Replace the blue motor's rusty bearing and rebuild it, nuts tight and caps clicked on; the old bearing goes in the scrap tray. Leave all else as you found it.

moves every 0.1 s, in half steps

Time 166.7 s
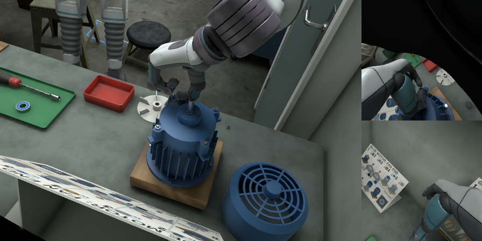C547 R408568360500600501496501400119t521486652i530630654m506630655e309550432 L513613369506600497589493455001t524457633i527426635m508445593e575563455

Lt500495500i500505500
Li500505500
Lt500497500i500500499
Lt500501500i500501499
Lt501498498i501504497m500500498
Lt501495497i501508497m501501496
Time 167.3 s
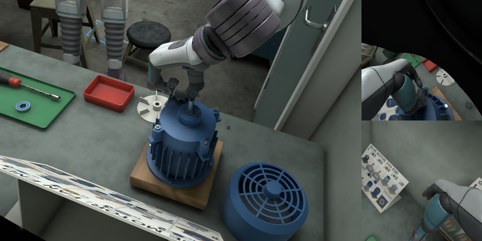C547 R408568360500600501496501400119t521486652i530630654m506630655e309550432 L513613369506600497589493455000t524454633i527428635m508445592e575563455

Lt501493497i502509496
Lm500500496
Lm500500496
Lt501493496m500500496
L502502499500498500500m500500496
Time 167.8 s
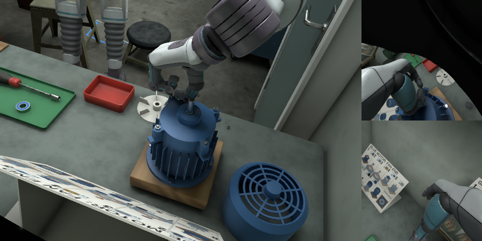C547 R408568360500600501496501400119t521486652i530630654m506630655e309550432 L513613369506600497589493455000t524453633i528429636m509446585e575563455

L502502499500494500500
L502500499500486500500m500500496
L502502499500456503500
L503502498501420504500m500500496
L506502498500404507500e556482581
